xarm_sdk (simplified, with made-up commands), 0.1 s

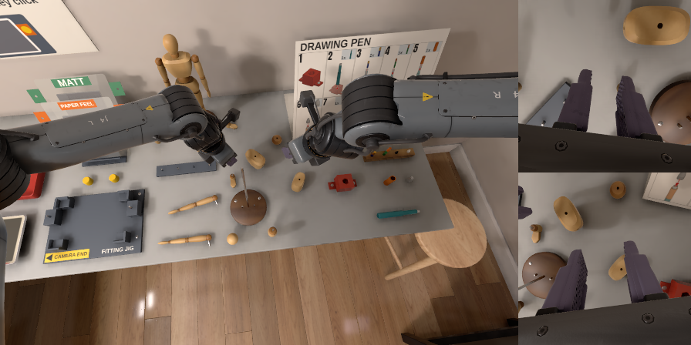R 485 -127 975, 38 17 -91, 40 -92 0, 41. L 533 51 859, 13 -19 -97, -82 -57 0, 28. Base. Camera 216 -6 1529, 36 -4 -93, -11 -99 0
right.set_servo_cartesian([485.3, -126.5, 974.6, -179.8, -24.5, 23.3])
right.set_gripper_position(367)
left.set_servo_cartesian([532.6, 51.4, 859.1, 179.8, -13.0, -55.0])
left.set_gripper_position(255)
base.move(0.0, 0.0, 0.0)

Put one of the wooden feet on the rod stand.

right.set_servo_cartesian([485.6, -116.9, 963.6, -179.7, -18.6, 8.2])
left.set_servo_cartesian([538.7, 53.8, 858.8, 180.0, -9.8, -40.1])
base.move(0.2, 0.0, 0.0)
